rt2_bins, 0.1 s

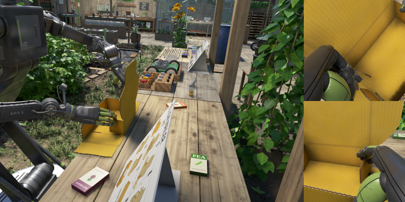R 465 -137 57, 27 67 -69, 95 -9 29, 96, tips 16 -20 119, 21 113 119, 8 114 121, -12 114 117, -28 111 98. L 502 60 100, -13 -5 -99, -91 40 10, 0, tips 21 -44 80, 17 -48 124, 6 -44 74, -10 -40 66, -23 -39 60. Base. Camera 763 -1017 514, -8 93 -37, 99 11 5

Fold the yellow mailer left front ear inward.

0 128 128 128 128 128 128 0 128 128 128 128 128 128 128 128 128 128 128 128 128 128 128 133 123 127 122 117 129 254 128 128 128 128 128 128 128 128 128 128 128 128 128 128 128 128 128 128
